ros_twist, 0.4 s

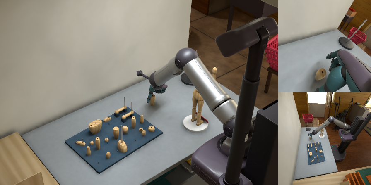R 726 -125 73, 23 11 -97, 45 -89 0, 71, tips 15 -12 123, 15 106 124, 7 43 74, -10 40 66, -22 39 60. Base. Camera -688 1086 1517, 62 -49 -61, -62 -79 0

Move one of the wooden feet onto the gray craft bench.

twist: {linear: {x: 0.001, y: 0.002, z: 0.043}, angular: {x: 0.01, y: 0.01, z: 0.04}}
gripper: {position: 0.060}
thumb: {thumb_x: 0.000, thumb_y: 0.020, thumb_z: 0.004}
index: {index_x: 0.000, index_y: -0.034, index_z: 0.001}
middle: {middle_x: 0.000, middle_y: 0.000, middle_z: 0.000}
ring: {ring_x: 0.000, ring_y: 0.000, ring_z: 0.000}
little: {little_x: 0.000, little_y: 0.000, little_z: 0.000}
cmd_vel: {linear: {x: 0.000, y: 0.000}, angular: {z: 0.000}}
